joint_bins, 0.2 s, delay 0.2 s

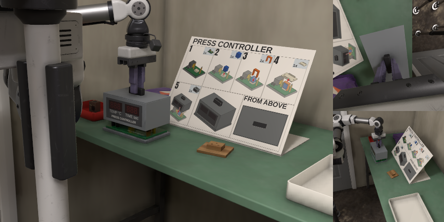R joints -76 105 71 119 68 98 47, 624 92 134, 1 0 -100, -100 6 -1, 15. Torso joints 504. Base. Camera -272 -638 394, 79 55 -27, 58 -81 4

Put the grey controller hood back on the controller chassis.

128 126 131 130 131 126 128 0 128 128 128 128
